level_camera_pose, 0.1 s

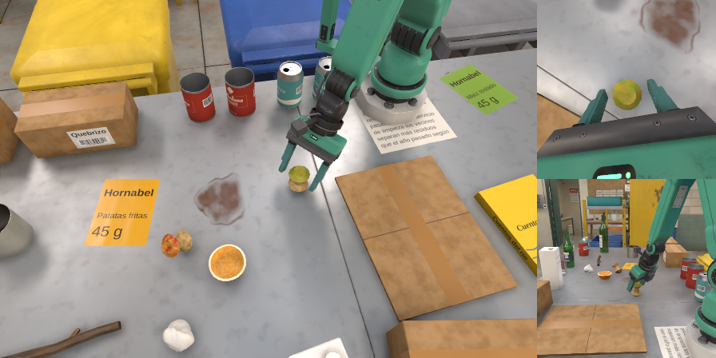R 61 635 438, -35 87 -36, -81 -8 59, 70. Camera 681, -1 83 56, 100 1 0
R515659360465587464419492559070

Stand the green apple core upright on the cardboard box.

R515659360465587464420492559043
